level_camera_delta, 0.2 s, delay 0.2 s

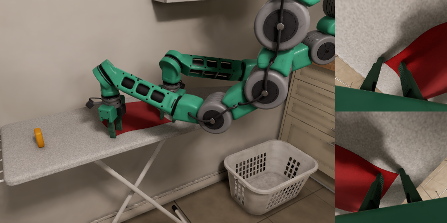R 1 570 998, -7 100 2, 94 8 -33, 40. L -192 570 896, 2 100 7, 32 -8 94, 41. Base. Camera 1453, 0 47 88, 100 0 0

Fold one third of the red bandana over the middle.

R497496502503500508499 L503498507506500498499 B500500500
